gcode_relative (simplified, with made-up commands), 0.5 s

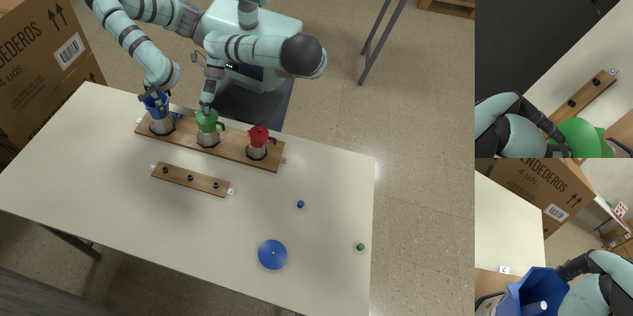R 401 -173 138, 0 0 -100, -44 -90 0, 77, tips 12 -6 104, 18 84 106, 4 82 105. L 368 6 145, 2 -2 -100, -96 -28 -1, 0, tips 12 -30 105, 14 -47 106, 5 -37 61. Base. Camera 884 355 821, -50 -22 -83, -46 89 4

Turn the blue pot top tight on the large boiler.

T1 G91 G1 X-2.1 Y0.5 Z-0.5 A0.1 B-0.5 C-50.4 S57.6
T1 M100 (thumb) 2.2 13.1 -2.3
T1 M100 (index) -0.6 -10.9 -0.6
T1 M100 (middle) -0.1 -7.8 -0.1
T2 G91 G1 X17.0 Y23.6 Z38.0 A0.0 B0.0 C0.0 S7.7
T2 M100 (thumb) -0.2 5.2 -0.9
T2 M100 (index) -1.1 -4.5 -1.0
T2 M100 (middle) 0.0 0.0 1.1
